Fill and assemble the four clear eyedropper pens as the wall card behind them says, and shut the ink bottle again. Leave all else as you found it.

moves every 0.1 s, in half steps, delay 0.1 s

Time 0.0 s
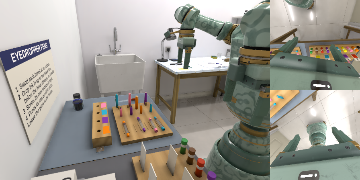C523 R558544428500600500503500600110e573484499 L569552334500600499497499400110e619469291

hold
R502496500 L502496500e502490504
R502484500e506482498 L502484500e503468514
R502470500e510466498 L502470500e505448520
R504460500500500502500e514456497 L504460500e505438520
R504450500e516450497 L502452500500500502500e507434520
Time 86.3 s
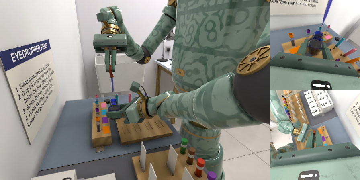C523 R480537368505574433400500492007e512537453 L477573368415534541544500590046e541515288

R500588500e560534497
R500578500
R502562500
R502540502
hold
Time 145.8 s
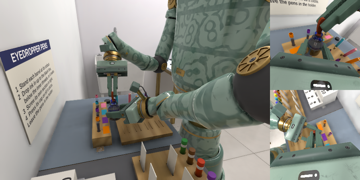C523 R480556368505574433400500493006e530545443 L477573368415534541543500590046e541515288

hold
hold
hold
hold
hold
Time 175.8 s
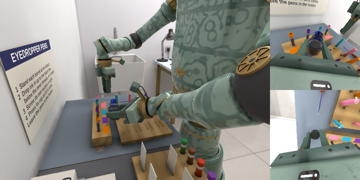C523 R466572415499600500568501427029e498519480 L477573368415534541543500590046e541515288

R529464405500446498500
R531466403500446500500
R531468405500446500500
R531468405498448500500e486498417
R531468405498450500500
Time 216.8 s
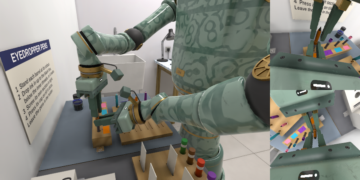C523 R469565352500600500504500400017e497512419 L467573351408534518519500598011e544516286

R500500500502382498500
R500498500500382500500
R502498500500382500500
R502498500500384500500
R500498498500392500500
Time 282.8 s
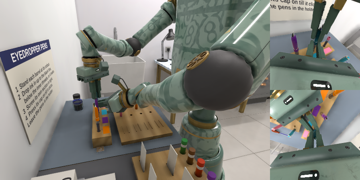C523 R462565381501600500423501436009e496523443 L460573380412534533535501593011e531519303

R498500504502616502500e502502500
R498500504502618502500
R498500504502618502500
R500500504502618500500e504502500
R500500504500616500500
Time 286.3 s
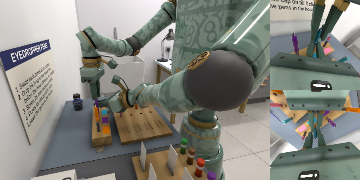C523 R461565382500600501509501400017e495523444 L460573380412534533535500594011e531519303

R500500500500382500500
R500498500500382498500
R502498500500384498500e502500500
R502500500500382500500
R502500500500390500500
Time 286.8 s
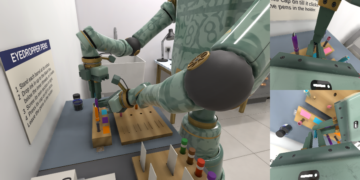C523 R461565381499600500593501464017e495523444 L460573380412534533535500594011e531519303

R500500500500432500500
R500498500500476500500
R500498500
hold
R500500500498510500483
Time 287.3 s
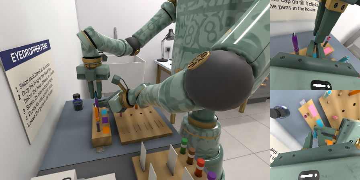C523 R461565382499600500600501495017e495523444 L460573380412534533535500594011e531519303

R500500500498550500500
R502500500500594500500e504504496
R500500500500614500500
R500500500500616500500
R500500502500618500500
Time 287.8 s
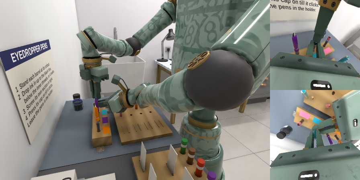C523 R462565381500600500565500424009e495523444 L460573380412534533535500594011e531519303

R500500502500618500500e502504496
R498500502502616500500
R498500502502618502500
R498500502502618502500
R498500504500618500500e504504498
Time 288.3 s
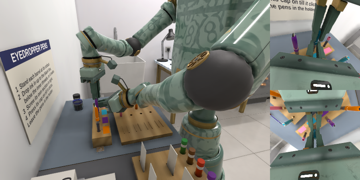C523 R462565381500600500460500408009e495523444 L459573380412535533535500593011e531519303

R498500504500618500500
R500500504502618502500
R500500504502616502500
R500500504502616500500e502502498
R500500504502618500500
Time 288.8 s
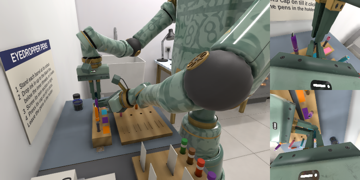C523 R461565381500600499400500495009e496524443 L460573381412534533536501593011e531519303

R500500504502618500500
R500500504500618500500e504504498
R502500504500616500500
R502502502502616500500
R502502502502618500500
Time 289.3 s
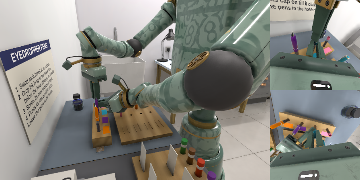C523 R461565381500600499451501587009e497525443 L460573380412534533536501593011e531519303

R502502502500618500500
R502502502500616500500e506508498
R502502502500618500500
R500502502500610500500
R500502502500570500500
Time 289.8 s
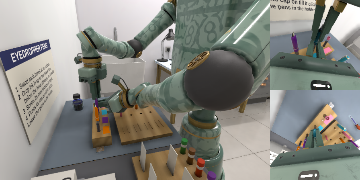C523 R461566381500600499555501584009e498526443 L460573380412534534536500593011e531519303

hold
hold
hold
R500502500500500500513 L500500498500500500513
hold
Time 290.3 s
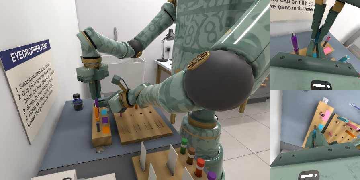C523 R461566381500600499563501577009e498526442 L460573380412534534536500593016e531519303

hold
R502498500500500500500
R502484500 L510494498
R500460500 L526488491
R504450498500486500500e474470509 L545488484
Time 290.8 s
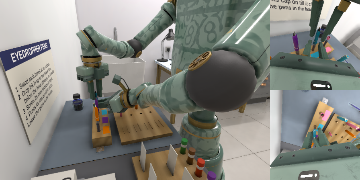C523 R461562381500600499563501577022e496524443 L462572379412534534536500593024e532519301

R512458495500464500500e469464515 L557490483
R516476493500438500500e475472511 L551492470
R518492491500414498500e494492500 L532494452500498500500
R521502489502400498500e508508490 L511496446
R523504487500396500500e515516487 L492496454
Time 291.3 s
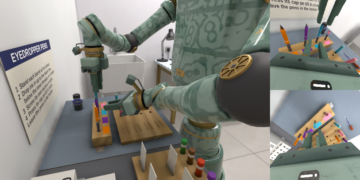C523 R465556379500600500505500600022e493520444 L472570369412534533535500594024e539517290

R525506487500396500500e510512492 L487498469
R522508491500398500500e502502498 L493498488
R522510493500396500500e504506498
R522508495500396500500e512514497
R522508497500398500500e504506502 L500500500
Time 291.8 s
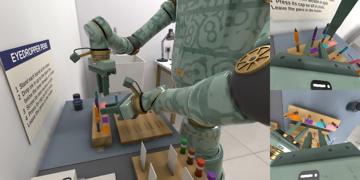C523 R472559377500600499419500559022e495523443 L471570365412534533535500594024e540515288

R522506499500396500500e500502508
R522508505500394500500e508508506
R520508507500396500500e512514507
R520508509500398500500e501504514
R521508513502396500500e501504518
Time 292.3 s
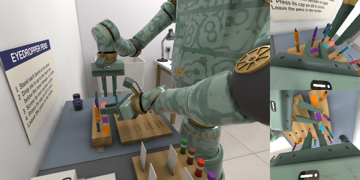C523 R477561378500600499406500465022e496525445 L471570365412534533535500594024e540516288

R519506517500396500500e509512514
R519508517500396500500e505508520
R519508517500396500500e501504522
R517508519500396500500e509510518
R517512517500396500500
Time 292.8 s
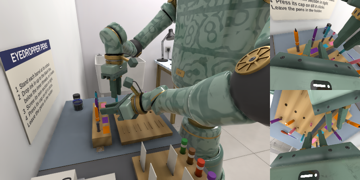C523 R482563382500600499479499402022e498527451 L471570365412534533535500594024e540515288

R515514513502398500500e505506514
R510518508502398500500
R506520506500396498500
R504524502500396498500
R502526502500394500500e524522497
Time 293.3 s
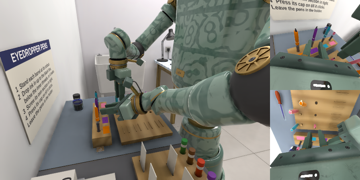C523 R485568385500600500569500427022e501530453 L471570365412534533535500594024e540515288

R502526500500394500500e524520497
R500526500500396500500e518514499
R500520500500420500500e512510501
R502510500500462500500
R502500500500490500500
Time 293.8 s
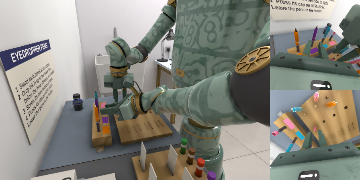C523 R485574385500600500600500495022e506534452 L471570365412534533535500594024e540516288

R500498500
hold
hold
hold
R500520502
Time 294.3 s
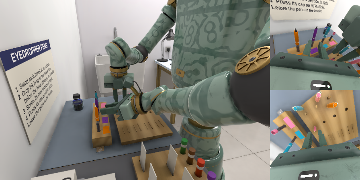C523 R485574385500600500600500496022e505534452 L471570365412534533535500594024e540516288

R498542502498500500500
R500548502
R502540500
R500524500500500502500
hold
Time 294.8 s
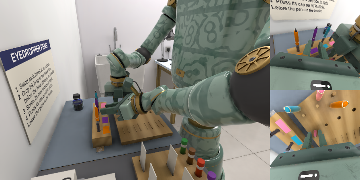C523 R485584385500600500600499496022e509536453 L471570365412534533535500594024e540516288

hold
hold
R502500500500500500478
hold
R500498500
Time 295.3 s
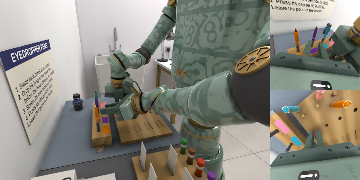C523 R485585385500600500600500496009e510537453 L471570365412534533535500594024e540516288

hold
hold
hold
R500486502 L500482500
R496464502 L500454500
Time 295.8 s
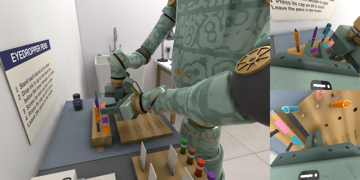C523 R484583385500600500600500496009e509536453 L471568365412534533535500594024e540515287

R480448507500502500500 L513440513
R455442518500504500500e470476507 L534446534
R437444529500506498500e465470510 L539464558
R426444532500506498500e459464512 L526484579
R424444532500506500500e459462510 L506506584
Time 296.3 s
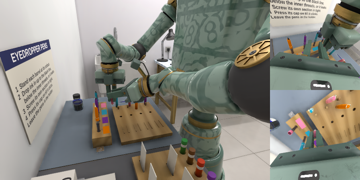C523 R471569390501600499600499492009e500529455 L477557377412535533535500594024e537516291

R426446532500506500500 L484524573
R441460525500504500500 L473536553
R461486516502504502500 L477542529
R482502509 L477536513e487502523
L472526509
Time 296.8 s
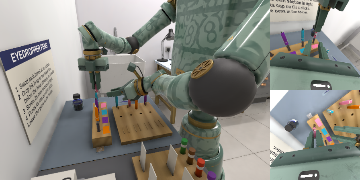C523 R458561396500600500599500488009e494523456 L471566389412534533535501594024e533522305

L465516512
R500500500 L465514514
L465514514
L465514512
L465512512
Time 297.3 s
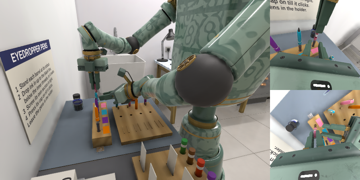C523 R458561396500600500599500488009e494523456 L461571393412534533535501594024e528522312

L467512514
L475510511
hold
hold
hold
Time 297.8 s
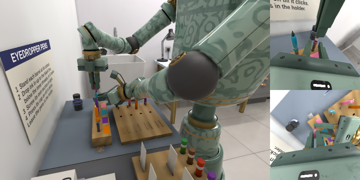C523 R458561396500600500599500488009e494523456 L456573395412534533535500594024e527522316

hold
hold
L496504502500502500476
L492508502
hold
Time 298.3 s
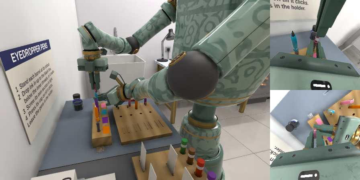C523 R458561396500600500599500488009e494523456 L455573395412534534536500593011e526521317

hold
hold
hold
hold
hold
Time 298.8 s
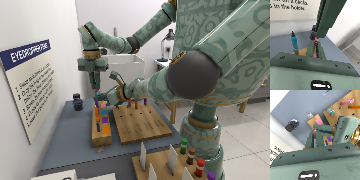C523 R458561396500600500599500488009e494523456 L455573395412534534536500593011e526521317

R496502502
R496506502
R498508500
R498508498
R498508500
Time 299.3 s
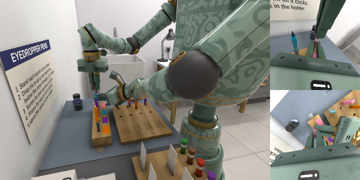C523 R457563396500600500599500488009e495524456 L455573395412534534536500593011e526521317

R498508500
hold
hold
R498502502500550500500
R498502502500598500500e500500504
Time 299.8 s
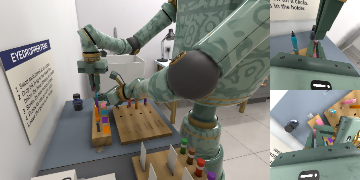C523 R457563396500600500596500474009e495523456 L455573395412534534536500593011e526521317

R498502502500616502500
R498502502500620502500
R498502502500620500500e500498502
R496502502500618500500
R496502502502618502500
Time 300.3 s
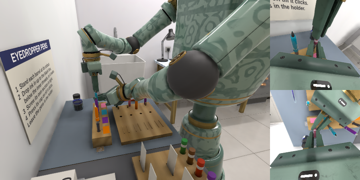C523 R458563396501600499519499402009e494523456 L455573395412534534536500593011e526521317

R496502502502618502500
R496502502500618502500e498498502
R496502504500616500500
R496502504502618500500
R496502504502618500500e496498502
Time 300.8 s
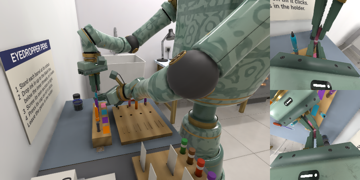C523 R457563396501600499420500440009e493521458 L455573395412535534536501593011e526521317

R496502504502618502500
R496502504502618502500
R496502504502618500500
R498502506500616500500e500498504
R498502506502618502500
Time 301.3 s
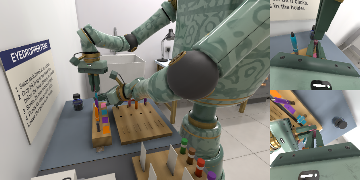C523 R457564396501600499411501546009e492520458 L455573395412534534536501593011e526521317

R498502504502618500500
R498502504502618500500 L496504500502498498500
R498502504502618500500e500498504
R500502504500618502500
R500502504500618502500
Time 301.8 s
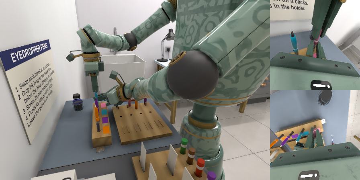C523 R457564396500600499503501600009e491519459 L455573395412534533536501593011e526521317

R500502504500618500500
R500502502502608500500e498496502
R500502502502568500500
R500502502500524500500
hold
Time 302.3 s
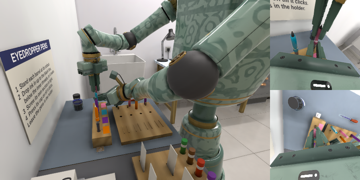C523 R457564396500600499570500571009e491517460 L455573395412534533536500593011e526522317

hold
R500502502500450500510
R500502502500400500508
R500502502500382500500e504508496
R500500500500382500500
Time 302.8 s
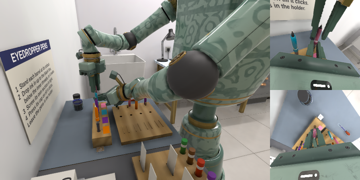C523 R457564396500600499519501598017e491518460 L455573395412535533536500593011e526522317

R500498500500382500500
R498498500500382500500e504506494
R498500500500382500500
R500500500500382500500
R500500500500382500500e506508494
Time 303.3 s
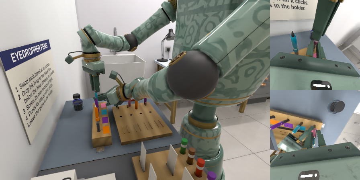C523 R457564396501600500420501560017e492520459 L455573395412535533536500593011e526522317

R500500500500380500500
R500500500500384500500
R498500500500384500500
R498500500500382500500e506508494
R498500500500382500500
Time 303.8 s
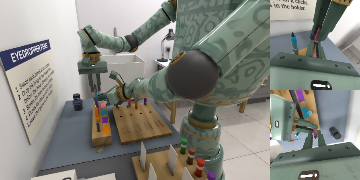C523 R457564396501600500411500454017e493521458 L455573395412535533536500593011e526521317

R500500502500380500500
R500500502500382500500
R500500500500382500500e506508496
R498500500498382500500
R498500500498382500500
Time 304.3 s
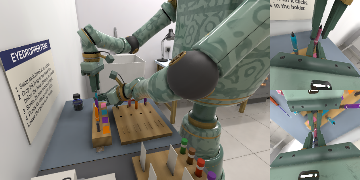C523 R457564396500600500503500400017e494523457 L455573395412535533536500593011e526522317

R498500500500382500500e504506496
R500500500500382500500
R500500500500384500500
R500500502500382500500e506506496
R500500502500390500500
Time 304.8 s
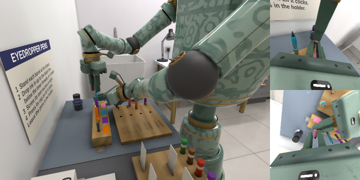C523 R457564396500600500591500459017e495524456 L455573395412535533536500593011e526522317

R500500500500432500500
R498500500500474500500
hold
hold
hold
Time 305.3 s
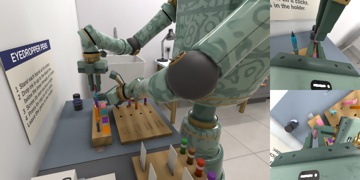C523 R457564396500600500599500489017e495524456 L455573395412535533536500593011e526522317

hold
hold
R498502500
hold
hold
